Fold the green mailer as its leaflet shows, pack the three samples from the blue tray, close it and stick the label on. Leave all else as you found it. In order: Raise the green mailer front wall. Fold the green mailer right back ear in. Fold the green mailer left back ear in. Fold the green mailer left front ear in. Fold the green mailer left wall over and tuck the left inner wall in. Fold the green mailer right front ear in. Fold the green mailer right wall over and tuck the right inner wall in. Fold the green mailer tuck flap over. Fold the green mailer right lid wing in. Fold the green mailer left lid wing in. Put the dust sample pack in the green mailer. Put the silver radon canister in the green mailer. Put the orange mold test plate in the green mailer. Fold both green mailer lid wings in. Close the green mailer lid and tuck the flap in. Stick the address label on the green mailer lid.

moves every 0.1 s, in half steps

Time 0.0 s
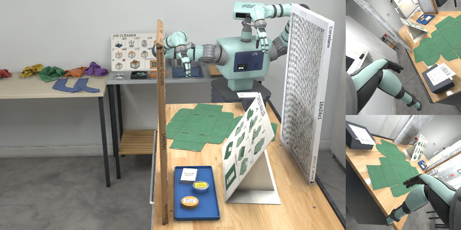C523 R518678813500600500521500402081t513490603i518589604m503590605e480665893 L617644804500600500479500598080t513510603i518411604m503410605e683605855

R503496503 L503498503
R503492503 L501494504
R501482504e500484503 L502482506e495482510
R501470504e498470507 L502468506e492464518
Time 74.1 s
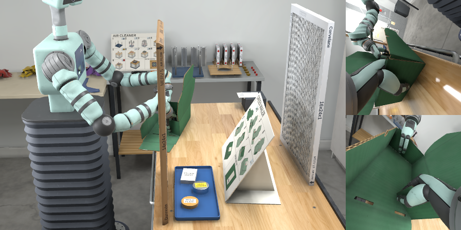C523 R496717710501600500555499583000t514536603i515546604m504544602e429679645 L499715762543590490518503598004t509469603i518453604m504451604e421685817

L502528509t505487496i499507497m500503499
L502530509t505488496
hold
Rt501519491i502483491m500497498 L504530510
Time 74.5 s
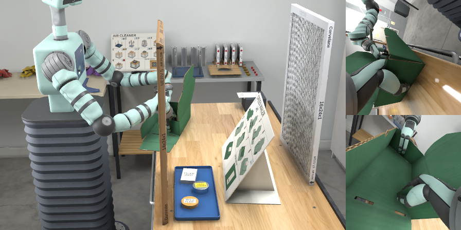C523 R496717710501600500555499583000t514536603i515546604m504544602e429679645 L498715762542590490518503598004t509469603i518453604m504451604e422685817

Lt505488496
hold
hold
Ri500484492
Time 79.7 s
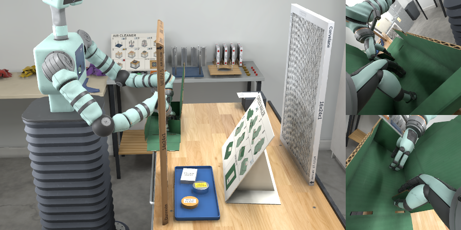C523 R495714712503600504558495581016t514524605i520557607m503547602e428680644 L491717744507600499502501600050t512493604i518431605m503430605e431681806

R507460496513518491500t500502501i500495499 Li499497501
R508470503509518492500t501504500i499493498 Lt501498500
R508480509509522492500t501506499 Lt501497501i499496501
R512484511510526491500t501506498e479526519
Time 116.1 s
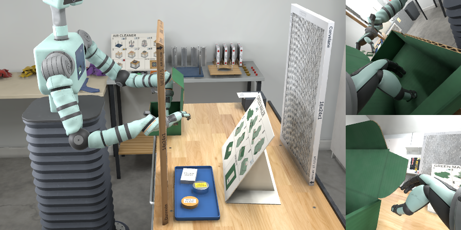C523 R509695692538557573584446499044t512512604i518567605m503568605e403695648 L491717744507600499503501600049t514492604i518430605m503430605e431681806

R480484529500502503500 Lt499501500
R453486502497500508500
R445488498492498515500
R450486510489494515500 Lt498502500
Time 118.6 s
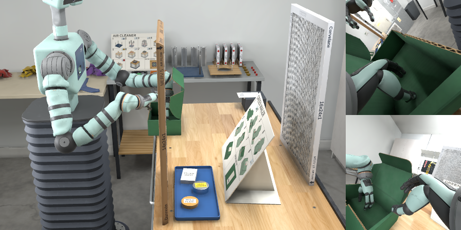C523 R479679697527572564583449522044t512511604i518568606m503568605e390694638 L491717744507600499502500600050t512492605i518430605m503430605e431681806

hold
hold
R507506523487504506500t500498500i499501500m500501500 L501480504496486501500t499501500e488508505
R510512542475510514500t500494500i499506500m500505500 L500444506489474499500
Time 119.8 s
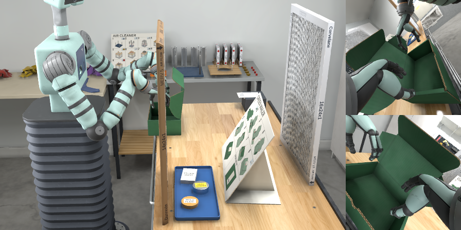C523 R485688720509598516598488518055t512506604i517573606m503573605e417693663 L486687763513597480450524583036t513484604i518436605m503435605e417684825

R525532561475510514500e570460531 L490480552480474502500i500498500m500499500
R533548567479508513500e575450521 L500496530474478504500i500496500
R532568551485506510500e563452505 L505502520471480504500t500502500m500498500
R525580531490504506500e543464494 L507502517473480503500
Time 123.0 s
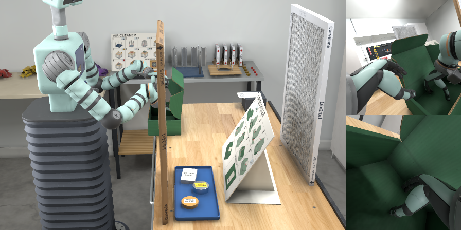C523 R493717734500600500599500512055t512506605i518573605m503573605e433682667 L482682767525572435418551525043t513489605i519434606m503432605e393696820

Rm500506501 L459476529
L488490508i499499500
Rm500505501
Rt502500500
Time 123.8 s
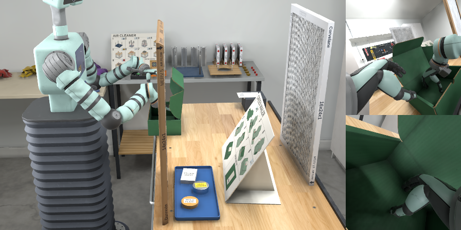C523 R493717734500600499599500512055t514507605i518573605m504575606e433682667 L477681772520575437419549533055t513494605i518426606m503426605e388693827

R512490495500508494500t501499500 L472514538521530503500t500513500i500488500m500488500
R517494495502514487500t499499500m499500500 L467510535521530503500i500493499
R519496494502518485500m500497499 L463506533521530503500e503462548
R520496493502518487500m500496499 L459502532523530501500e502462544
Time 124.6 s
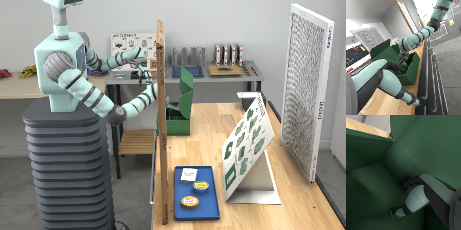C523 R507716733510599500599490499056t513505605i518573605m503573605e436679671 L460684789496593464445528579075t513505605i518417605m503417605e388675849

R534498496 L462486526523528496500
R517490498499498499500 L459484526523528496500
R485458498500484500500e508490479 L459484526524528494500
R460426498500472503500e505490458 L460482525524528494500
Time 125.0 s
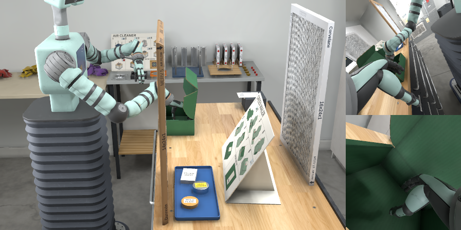C523 R508710733510600500599490507055t513505605i518573605m503573605e439676670 L452681796495598482465515592075t513505605i518417605m503417605e387665856

R456414496498466504500 L460482525523528493500
R459414496497464503500t500496500i500504500m500504500 L463484525522526491500
R458418492498462504500t500491500i500510500m500509500 L469488522519522491500
R453426483498462504500t500488500i500509501m500512500 L478490517515516492500
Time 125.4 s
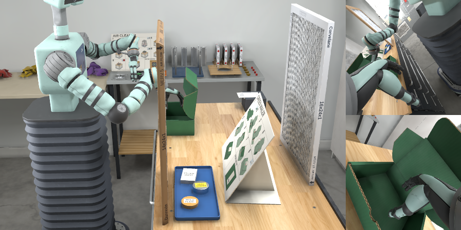C523 R499693732507600501594493533068t513499605i518580605m503579606e441673661 L445679802500600498483502598075t513505605i518417605m503417605e385657861

R444444467498464504500i500508500 L487494509509508498500
R434462449498464504500 L494496500
R427470439498462504500
R423476437497462505500
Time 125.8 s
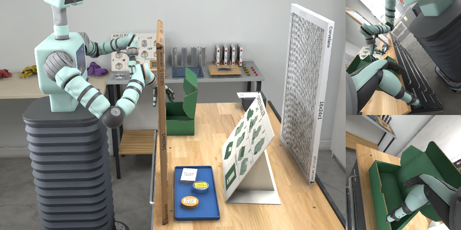C523 R485685721505600501581495558080t513493604i518585605m503586606e437671646 L444678802500600500485500599075t513505605i518417605m503417605e384655862

R423478437497464505500
R424478436498464507500
R423478437498464507500
R427478442497464505500
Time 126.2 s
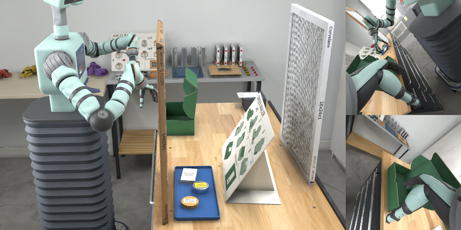C523 R469680708502600500563498578080t513493604i518585605m503586606e429667629 L444678802500600500485500599075t513505605i518417605m503417605e384655862

R440482451498470504500
R458488465498480504500
R477494483
R490496495
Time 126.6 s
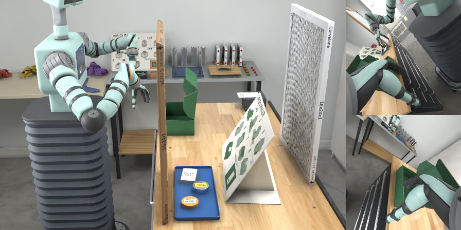C523 R461678702500600500553500585080t513493604i518585605m503586606e423663620 L444678802500600500485500599075t513505605i518417605m503417605e385655862

R496498498500498500500
R499498499
hold
hold
hold
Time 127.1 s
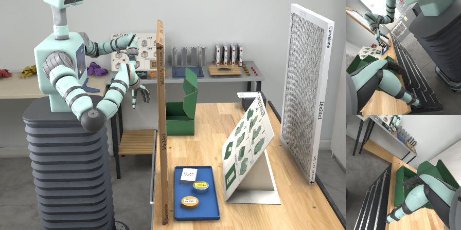C523 R462679702500600500552500585080t513493604i518585605m503586606e423663620 L444678802500600500485500599075t513505605i518417605m503417605e385655862

R496496498 L494496500
R493496498 L492494500
R493496498 L493494498
hold
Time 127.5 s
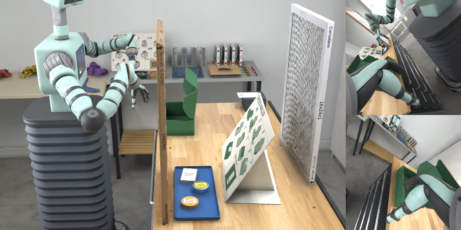C523 R461678701500600500552500585080t513493604i518585605m503586606e422663619 L443678802500600500485500599075t513505605i518417605m503417605e384654862

hold
hold
B500495495
B502484482
B504471466
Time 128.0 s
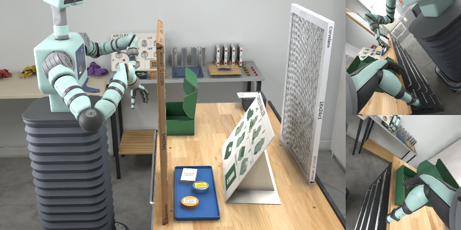C523 R460678698500600499554501584080t513493604i518585605m503586606e420663615 L445678799500600499487500599075t513505605i518417605m503417605e387654859

R500500482 B506459452
B506449442
B507443435
B507441433
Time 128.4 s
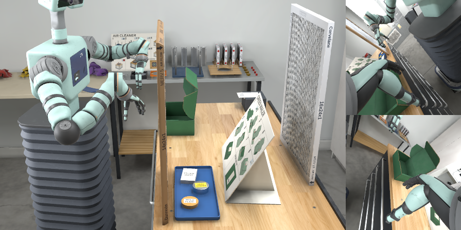C523 R456679660500600500568500573080t513493604i518585605m503586606e401663588 L458678763500600501504499600075t513505605i518417605m503417605e412654833

R494496505500500500500 B507443435
B506449441
B505458451
B504469464
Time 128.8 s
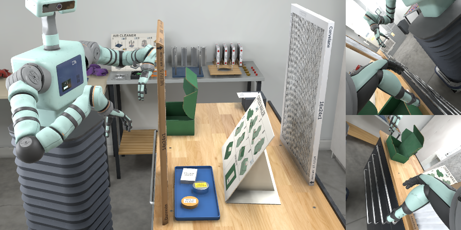C523 R444679627500600500579500561080t513493604i518585605m503586606e377663563 L464678727500600501520499598075t513505605i518417605m503417605e430654803

B502482480
B502492491
B507490486
B514479471
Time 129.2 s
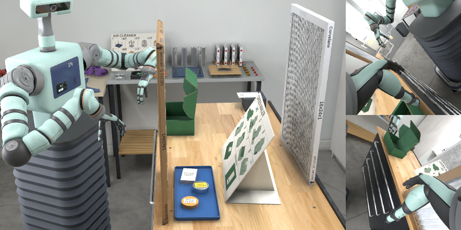C523 R439678616500600499583500556080t513493604i518585605m503586606e371663556 L465678715500600500527500596075t513505605i518417605m503417605e436654793

B521467456
B526458444
B529452436
B530450434
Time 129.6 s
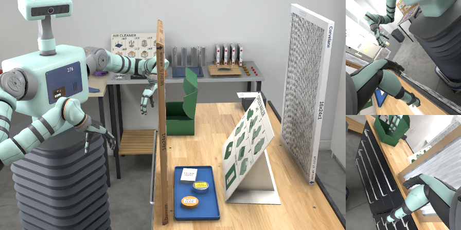C523 R430678584500600500591500541080t513493604i518585605m503586606e351663538 L472678677500600500543500590075t513505605i518417605m503417605e457654760

B529451436
B525456442
B521465452
B515476466
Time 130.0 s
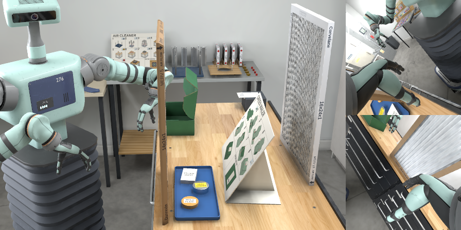C523 R414679553500600500597500524080t513493604i518585605m503586606e330663522 L472678637500600501558499582075t513505605i518417605m503417605e471654723

B508487483
hold
hold
hold
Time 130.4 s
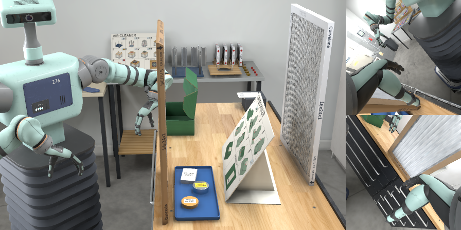C523 R411678549500600500598500522080t513493604i518585605m503586606e326663519 L471678631500600500560500580075t513505605i518417605m503417605e473654716

hold
hold
hold
hold
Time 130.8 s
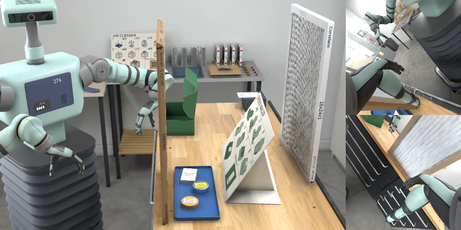C523 R411678549500600500598500522080t513493604i518585605m503586606e326663520 L472678632500600500560500580075t513505605i518417605m503417605e473654716

hold
hold
hold
hold
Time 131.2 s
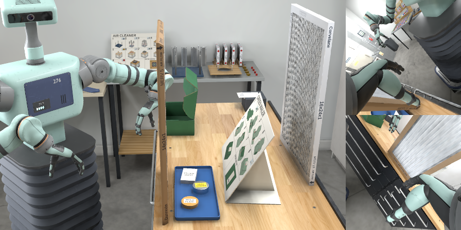C523 R411678549500600500598500522080t513493604i518585605m503586606e326663520 L472678632500600500560500580075t513505605i518417605m503417605e473654716

hold
hold
hold
hold
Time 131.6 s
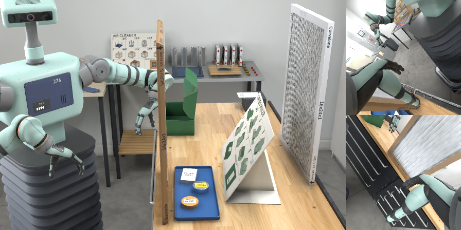C523 R411678549500600500598500522080t513493604i518585605m503586606e326663520 L472678631500600500560500580075t513505605i518417605m503417605e473654716

L502498506500502500500
L530508527497514497500
L557520549495526494500
L571524549493532495500
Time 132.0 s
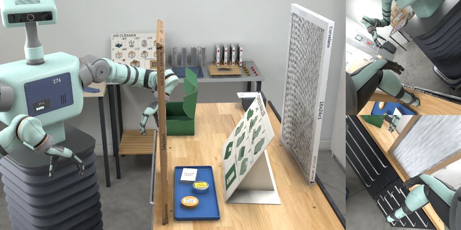C523 R411678549500600500598500522080t513493604i518585605m503586606e326663520 L478680637502600498568500573075t513505605i518417605m503417605e471655718

L578524540493534495500e505508490
L581524525493532493500
L580524512493532493500
L580524496493534495500
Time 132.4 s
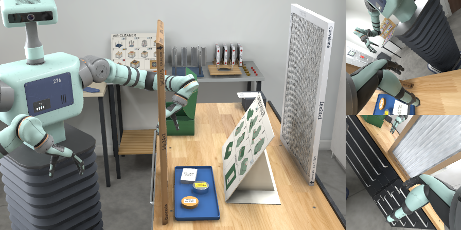C523 R411678549500600500598500522080t513493604i518585605m503586606e326663520 L496687643504600491584502554075t513505605i518417605m503417605e474656714

L578522482493534495500
L570520467492532494500
L559518455492532494500
L546518443492532497500
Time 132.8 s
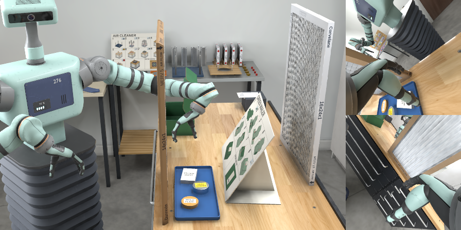C523 R411678549500600500598500522080t513493604i518585605m503586606e326663520 L512692636502599484595503531075t513505605i518417605m503417605e484657698

L535516434492532497500
L521514428492532497500
L507512424492534497500
L494512425492534497500
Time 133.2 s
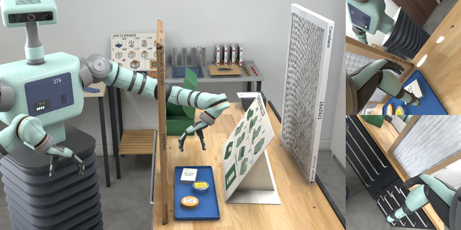C523 R411678549500600500598500522080t513493604i518585605m503586606e326663519 L518696620498597478600504506075t513505605i518417605m503417605e489657677

L486512430492530500500e506494425
L482516444492524500500e503494444
L482516462494516500500
L487510482499508499500
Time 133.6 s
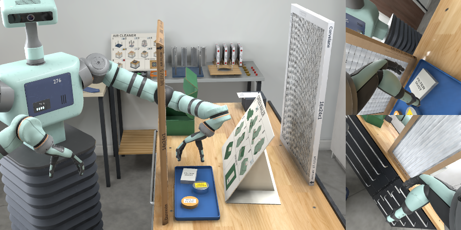C523 R411678549500600500598500522080t513493604i518585605m503586606e326663519 L514700607493596473599504487075t513505605i518417605m503417605e490656664

hold
hold
hold
hold
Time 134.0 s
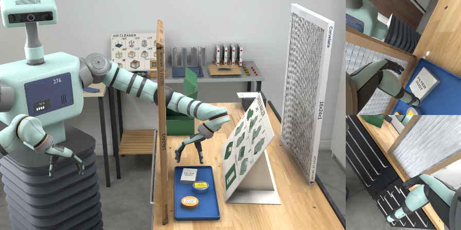C523 R411678549500600500598500522080t513493604i518585605m503586606e326663519 L514701607493596473599503486075t513505605i518417605m503417605e490657664

hold
L500496500
L500496500
hold
hold
